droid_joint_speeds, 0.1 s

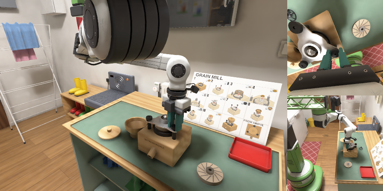R joints -71 83 109 131 -71 -80 130, 632 35 170, 0 0 -100, -22 -98 0, 26. Torso joints 428. Camera 149 -194 516, 73 57 -38, 61 -79 -3

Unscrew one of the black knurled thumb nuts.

[-0.13, -0.32, -0.17, 0.01, 0.12, -0.34, -2.00, 0.83, 0.000]
